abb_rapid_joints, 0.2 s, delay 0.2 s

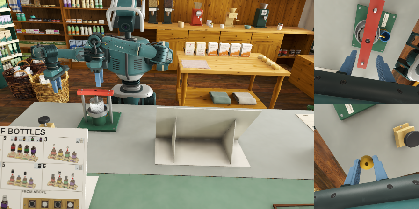R joints 101 89 -83 129 102 -104 -40, 303 -360 179, 0 0 -100, 99 -15 0, 29. L joints 107 -5 -79 81 106 -101 -2, 368 -110 254, 0 0 -100, -100 2 0, 46. Torso joints 389. Base. Camera 1395 162 688, -88 2 -47, 0 100 3
T_ROB_R: MoveAbsJ [100.7,89.1,-82.6,129.4,102.0,-103.8,-39.5], vmax, fine, tool0;
T_ROB_R: g_MoveTo 28.7;
T_ROB_L: MoveAbsJ [106.9,-4.8,-79.2,80.9,105.5,-101.2,-2.1], vmax, fine, tool0;
T_ROB_L: g_MoveTo 45.8;
Set_torso [389.3];
Set_base [0.0,0.0,0.0];

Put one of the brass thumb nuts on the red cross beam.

T_ROB_R: MoveAbsJ [101.5,80.1,-79.7,127.8,105.4,-105.4,-67.3], vmax, fine, tool0;
T_ROB_R: g_MoveTo 0.1;
T_ROB_L: MoveAbsJ [107.1,13.0,-79.7,99.7,109.2,-100.5,-0.8], vmax, fine, tool0;
Set_base [0.0,-0.1,0.0];
